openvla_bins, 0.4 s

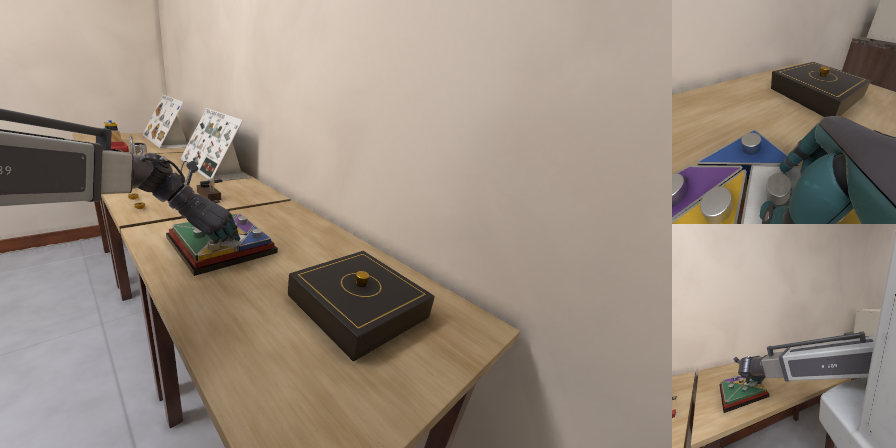R -282 26 839, 14 61 78, 89 26 -36, 18, tips 15 21 122, 15 74 123, 6 36 86, -8 31 78, -18 32 71. Base. Camera 448, 11 -91 -40

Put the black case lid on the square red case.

139 113 116 128 126 127 50 127 127 128 128 129 128 128 128 128 128 128 128 128 128 128 128 128 128
